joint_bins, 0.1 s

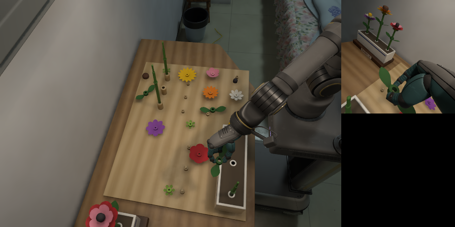R joints -15 -3 31 116 -12 25 49, 369 331 238, -6 33 -94, 98 22 1, 7, tips 14 26 104, 13 53 105, 6 38 54. Torso joints 573. Base. Camera 411 587 878, 16 -51 -85, -98 -18 -7

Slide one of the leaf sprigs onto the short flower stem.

125 128 131 122 132 135 122 0 128 128 128 128 128 128 128 128 128 128 128 128 128
